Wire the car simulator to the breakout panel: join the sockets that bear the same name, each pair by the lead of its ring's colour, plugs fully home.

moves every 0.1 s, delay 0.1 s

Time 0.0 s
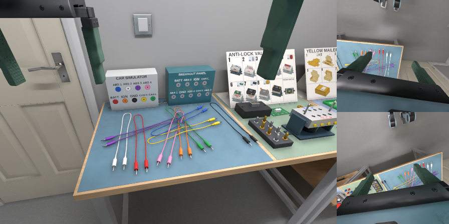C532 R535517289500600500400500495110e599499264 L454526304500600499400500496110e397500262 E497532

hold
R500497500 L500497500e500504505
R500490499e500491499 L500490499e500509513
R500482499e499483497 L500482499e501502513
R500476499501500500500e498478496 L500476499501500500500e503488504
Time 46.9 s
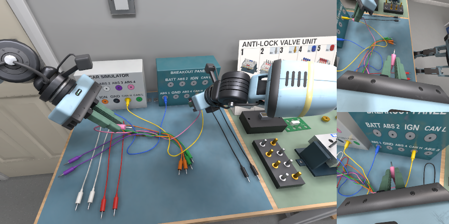C546 R517609360473575561592500540012e594544288 L465579313566575502504500400011e368527264 E500546

R498524523501528500500e465522514 L495500551500463500500e509479504
R499515519501519500500e472514510 L495501548500464500500e515474507
R500507514501510500500 L496504539500469500500e519472508
R500502510 L497507531501474500500e521475510
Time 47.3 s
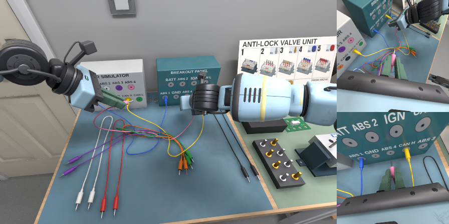C546 R516616367492574566599500512012e584550292 L463580331558575532548499412011e372520266 E500546

R500499508500501500500 L498509527501476500500e519485512
R499500506 L498512525500476500500e515501515
R499502504 L497516523499476500500e510516517
R499500503 L497515522500475500500e508525518
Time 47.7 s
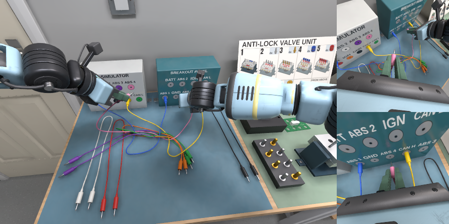C546 R516617371493574567600500510012e581551293 L462585342543575550576500435011e379515271 E500546

R500499502 L497517522500471500500e513530522
L497521524500466499500
L498522524501465499500
L498523522500466500500
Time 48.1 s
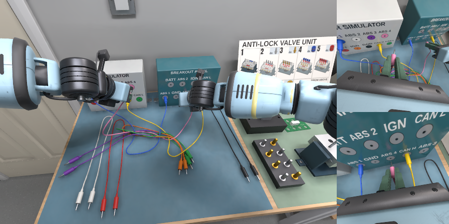C546 R516616372493574567600500510012e580551293 L461593352517575564597500474011e385526280 E500546

L498518520500473500500e535510521
L498513518500482500500
L497507516500491500500
L498502514
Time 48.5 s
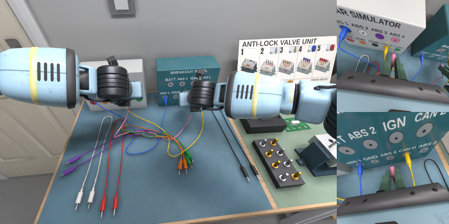C546 R515616371493574567600500510012e580551293 L459600362494575566600500510011e400532290 E500546

L499500511
L500500507
hold
hold
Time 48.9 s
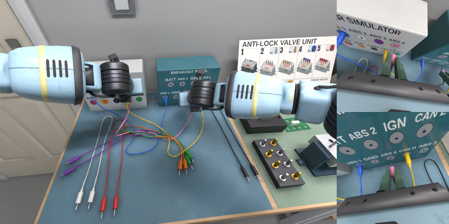C546 R516616371493574567600500510012e580551293 L459600365494575566600500510011e401532290 E500546

hold
L499500500
hold
L499500500
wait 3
R500500502 L500501502
R499500504 L499501504
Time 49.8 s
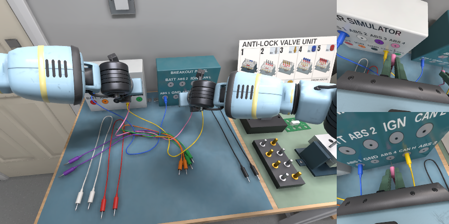C546 R516616371493574567600500510012e580551293 L459600365494575566600500510011e401533290 E500546

R499501505 L499501505
R499500506 L499501506
R499500508 L499501508
R499500509 L499500509
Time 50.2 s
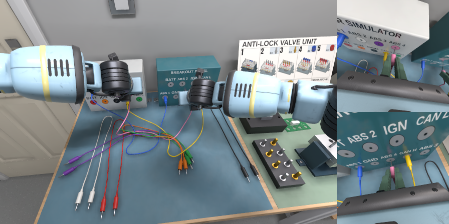C546 R515616374493574567600500510012e579551293 L459601367494575566600500510011e402533291 E500546

R500500506 L499499506
hold
hold
hold
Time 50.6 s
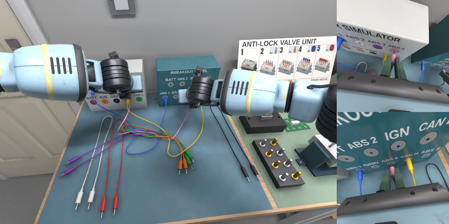C546 R515616376493574566600500510012e577552294 L459601369494575566600500509011e402534291 E500546

R500500505 L499500505
R499500509 L498500509
R499500512 L498501512
R499500513 L497501513
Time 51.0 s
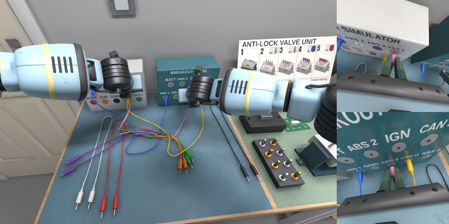C546 R515616377493575566600500510012e576552294 L458600371494575566600500509011e403534291 E500546

R499500515 L497501514
R499500516 L497501516
R499500514 L497501514
R499500513 L497501513
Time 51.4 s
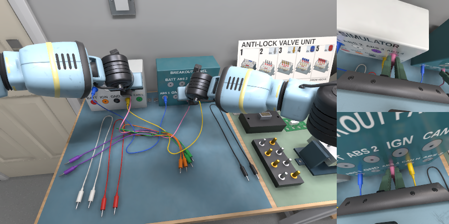C546 R514617380494575565600500510012e573553296 L458601374494576565600500510011e404535293 E500546

R500500510 L497501510e501497500
R500500506 L498501506
R500500502 L498501502
R500500499 L498501499
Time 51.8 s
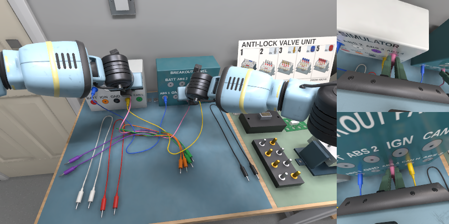C546 R515616380494575566600500510012e574553295 L458601373494576565600500510011e404534292 E500546

R500500498 L498501499
hold
L499500499
hold
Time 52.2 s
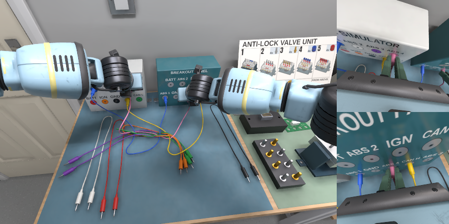C546 R515616379493574567600500510012e575553294 L458601372494575566600500509011e403534291 E500546

R500499499500500500512 L499500499500499501512
hold
hold
hold
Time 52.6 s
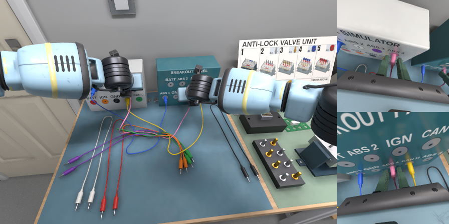C546 R515616378493574567600500510024e576553294 L458600372493575566599500510023e404534292 E500546

R501500499 L500500499
R501496493 L501496493
R501490487e510489498 L501491487
R502480480 L502485480
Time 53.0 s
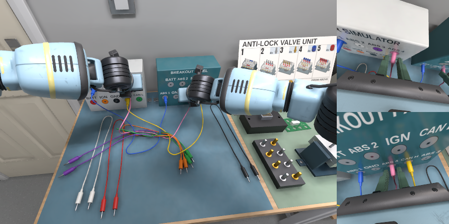C546 R515615376493574567600500510024e577552293 L458599370493575566599500510023e403533291 E500546

R503473475499499500500 L503483476500501499500
R503469477499494500500 L503485478500505500500
R502468481500487500500 L504489483500510500500e485489491
R502473484500477500500 L504494488500520500500e479494489
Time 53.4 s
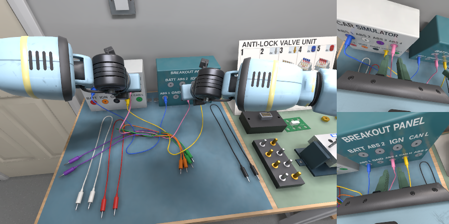C546 R516602366487574566598500519024e588543291 L460593360498575567600500503023e396528288 E500546

R502480485499469500500 L505498491500529500500e474498486
R503491483499467500500 L506502490500531501500
R503495481500469500500e525492486 L508500488500530500500
R504501477500471500500e522496487 L509501484500529500500
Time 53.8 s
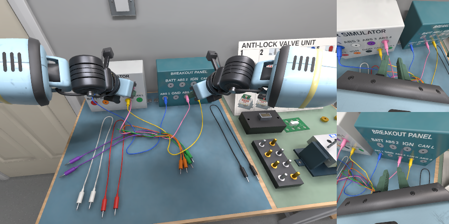C546 R517597360462574555583500556024e598539286 L462593357523575563594501465023e388528283 E500546

R504500473500472500500e513499493 L509499481500529500500e487493489
R505498471500472500500e521512486 L510498479500529500500e492489490
R505500468500472500500e523528485 L511500477500528500500
R506502467500472500500e518529487 L512500476500528500500e492505495
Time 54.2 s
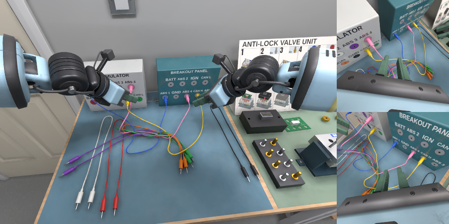C546 R519595348443574536553500585024e607539280 L466592348547575547571500429023e383525278 E500546

R505501466500472500500 L513502473500528501500e492512497
R506499461500470500500 L514500469501530500500
R507501454499467500500 L515502463500533500500
R507501451499464500500 L516500461500536500500
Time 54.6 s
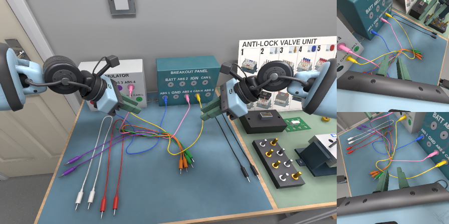C546 R522596332434574509513500599024e614548274 L472592335563575523535500406023e379530276 E500546

R508501449500463500500 L518500459500538501500
R508501448500462500500 L519501458500539500500
R509500448500462499500 L518501458500539500500e517510514
R508501451500462499500 L517501461500538500500e523506517
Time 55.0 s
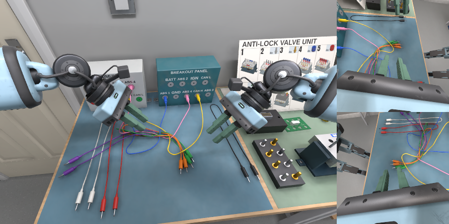C546 R525596310438574473459499591024e616552272 L479592317565574486479500402023e380539279 E500546

R507501455500462499500 L517500464500538500500e528506519
R506501461499463499500 L517504468500538500500e536508522
R506500467499463499500e482497516 L516507473500538500500e540507521
R504501476500469499500e482494515 L514513478500538501500
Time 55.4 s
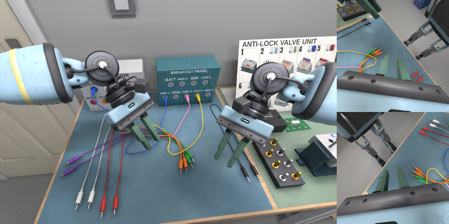C546 R528595291462574444417500556024e613552275 L486593302547574453429500429023e392542287 E500546

R502500486500479500500e488493510 L512519483500538501500
R501500493500489500500 L511527489500538500500
L509533495500538500500
L506534500500535500500
